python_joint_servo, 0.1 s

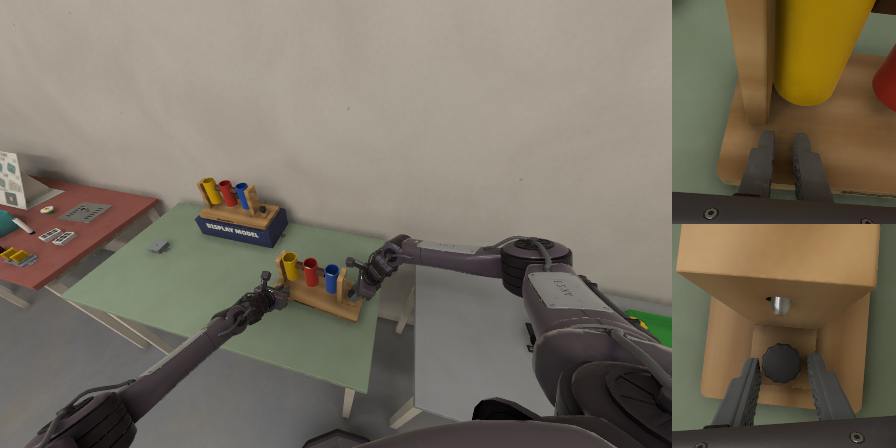R joints 61 46 -95 75 -41 2 -129, 531 -212 62, 17 35 -92, 90 -44 0, 37. L joints 39 19 -73 54 -8 -8 -128, 638 28 38, 63 -45 -63, -59 -81 0, 14. Torso joints 880. Base. Camera 134 -26 797, 71 -21 -68, -28 -96 0
right.servo_j([1.063, 0.806, -1.657, 1.314, -0.717, 0.027, -2.253])
right.gripper.move(0.037)
left.servo_j([0.681, 0.335, -1.268, 0.951, -0.131, -0.146, -2.238])
left.gripper.move(0.014)
torso.move(0.880)
base.move(0.000, 0.000, 0.000)

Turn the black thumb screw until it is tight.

right.servo_j([1.192, 0.639, -1.820, 1.052, -0.851, 0.333, -2.724])
left.servo_j([0.682, 0.329, -1.270, 0.936, -0.141, -0.145, -2.237])
